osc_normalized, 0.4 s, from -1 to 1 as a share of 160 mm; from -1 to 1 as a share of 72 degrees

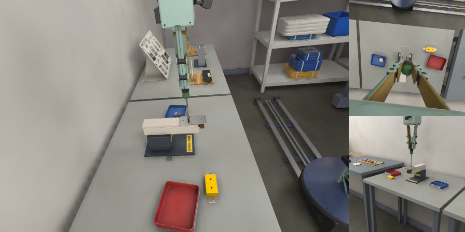R 911 143 306, 0 0 -100, 4 100 0, 30. Camera 882 706 570, 11 -80 -58, -99 -6 -11

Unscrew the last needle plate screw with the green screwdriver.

[0.001, -0.010, 0.005, -0.001, 0.000, -0.453, 0.75]
